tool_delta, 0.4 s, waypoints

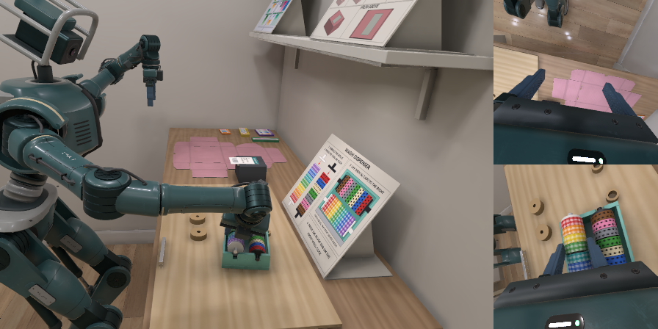R 9 505 819, -17 77 61, 98 21 0, 42. L -352 288 1397, 0 100 0, -16 0 99, 110. Base. Camera 581, 2 36 93, 100 -7 0

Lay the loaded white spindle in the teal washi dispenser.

R494502505500500500491 L500500500500500500500 B500500500
